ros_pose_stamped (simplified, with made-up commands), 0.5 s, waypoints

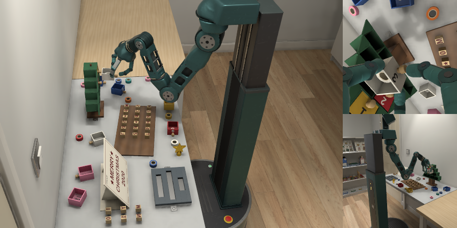R 449 -194 201, 40 -4 -91, -38 90 -20, 43, tips 0 -34 153, 17 10 149, -31 18 153. Base. Camera 509 1327 1228, -16 -75 -64, -98 18 4
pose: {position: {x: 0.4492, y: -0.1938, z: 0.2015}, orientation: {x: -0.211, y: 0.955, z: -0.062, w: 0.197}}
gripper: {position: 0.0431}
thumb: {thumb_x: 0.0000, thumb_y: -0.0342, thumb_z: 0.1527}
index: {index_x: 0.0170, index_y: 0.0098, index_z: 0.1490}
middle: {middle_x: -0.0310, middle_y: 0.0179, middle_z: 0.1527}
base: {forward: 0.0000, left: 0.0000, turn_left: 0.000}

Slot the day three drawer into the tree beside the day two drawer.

pose: {position: {x: 0.4527, y: -0.1932, z: 0.2010}, orientation: {x: -0.207, y: 0.955, z: -0.066, w: 0.202}}
gripper: {position: 0.0299}
thumb: {thumb_x: 0.0000, thumb_y: -0.0249, thumb_z: 0.1505}
index: {index_x: 0.0177, index_y: 0.0108, index_z: 0.1490}
middle: {middle_x: -0.0179, middle_y: 0.0109, middle_z: 0.1485}
base: {forward: 0.0001, left: 0.0000, turn_left: 0.000}
